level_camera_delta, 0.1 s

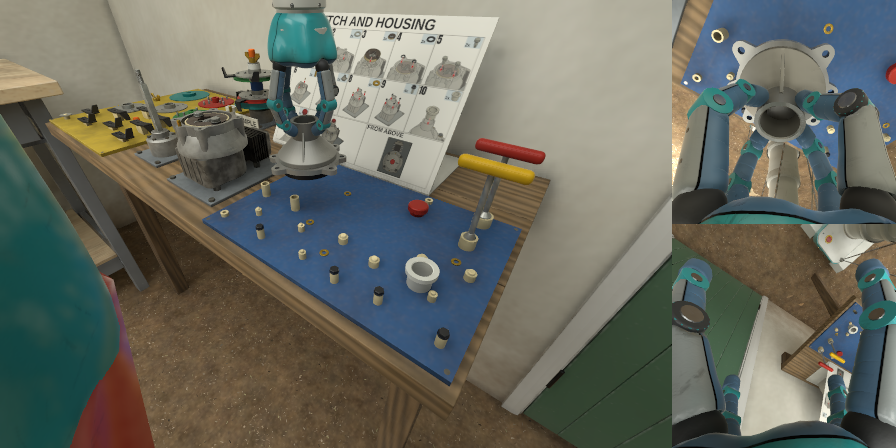R 394 -212 -61, 0 100 0, -68 0 73, 126, tips 0 -73 123, 72 0 123, 0 72 123, -72 0 123. L -41 138 410, 0 100 2, 72 -1 69, 32, tips 0 21 122, 25 0 123, 0 -24 123, -20 0 122. Base. Head 47 37. Camera 1090, 0 61 79, 100 0 0

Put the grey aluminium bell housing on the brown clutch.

R500500500500500500500 L477488515500487500485t500475484i462500475m501537475r533500477 B500500500 E500500
